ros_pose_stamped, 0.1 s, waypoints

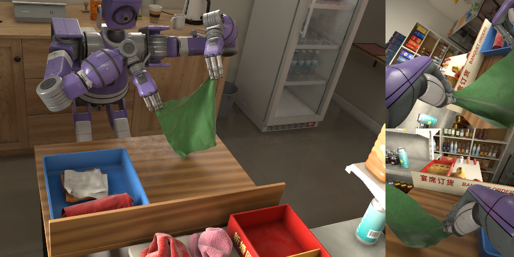R 459 81 231, 7 47 -88, 100 -9 3, 0, tips 14 39 125, 20 50 125, 4 48 126, -13 47 122. L 471 274 348, 39 15 -91, -79 56 -25, 0, tips 14 -41 125, 20 -51 126, 4 -46 125, -12 -47 121. Base. Camera 1634 -404 927, -75 41 -52, 39 91 16
right_pose: {position: {x: 0.4586, y: 0.0809, z: 0.2307}, orientation: {x: -0.712, y: -0.657, z: -0.192, w: 0.155}}
right_gripper: {position: 0.0000}
right_thumb: {thumb_x: 0.0142, thumb_y: 0.0392, thumb_z: 0.1251}
right_index: {index_x: 0.0196, index_y: 0.0502, index_z: 0.1255}
right_middle: {middle_x: 0.0041, middle_y: 0.0479, middle_z: 0.1259}
right_ring: {ring_x: -0.0128, ring_y: 0.0472, ring_z: 0.1220}
left_pose: {position: {x: 0.4715, y: 0.2743, z: 0.3481}, orientation: {x: -0.467, y: 0.857, z: -0.028, w: 0.215}}
left_gripper: {position: 0.0000}
left_thumb: {thumb_x: 0.0144, thumb_y: -0.0409, thumb_z: 0.1248}
left_index: {index_x: 0.0201, index_y: -0.0512, index_z: 0.1258}
left_middle: {middle_x: 0.0041, middle_y: -0.0459, middle_z: 0.1248}
left_ring: {ring_x: -0.0125, ring_y: -0.0472, ring_z: 0.1211}
base: {forward: 0.0000, left: 0.0000, turn_left: 0.000}

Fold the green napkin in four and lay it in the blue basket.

right_pose: {position: {x: 0.4568, y: 0.0771, z: 0.2358}, orientation: {x: -0.715, y: -0.662, z: -0.177, w: 0.142}}
right_thumb: {thumb_x: 0.0166, thumb_y: 0.0607, thumb_z: 0.1170}
right_index: {index_x: 0.0194, index_y: 0.0379, index_z: 0.1208}
right_middle: {middle_x: 0.0048, middle_y: 0.0422, middle_z: 0.1227}
right_ring: {ring_x: -0.0128, ring_y: 0.0471, ring_z: 0.1220}
left_pose: {position: {x: 0.4683, y: 0.2763, z: 0.3439}, orientation: {x: -0.493, y: 0.848, z: -0.024, w: 0.195}}
left_thumb: {thumb_x: 0.0168, thumb_y: -0.0608, thumb_z: 0.1167}
left_index: {index_x: 0.0195, index_y: -0.0386, index_z: 0.1211}
left_middle: {middle_x: 0.0046, middle_y: -0.0421, middle_z: 0.1224}
left_ring: {ring_x: -0.0125, ring_y: -0.0475, ring_z: 0.1211}
base: {forward: 0.0002, left: -0.0006, turn_left: 0.000}
